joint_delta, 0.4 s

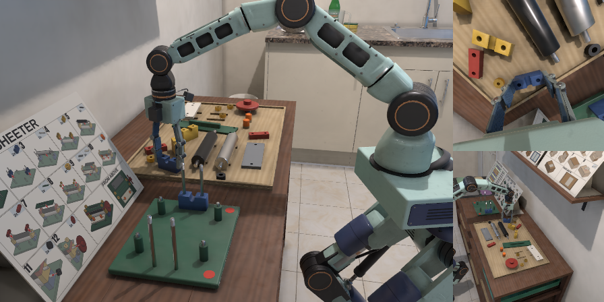R joints 29 50 22 69 -18 65 -60, 620 -184 45, 0 0 -100, -79 61 0, 67. Torso joints 240. Base. Camera 550 827 548, -8 -90 -44, -100 10 -1

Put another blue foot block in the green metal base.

R488448510468517580499487 B500500500
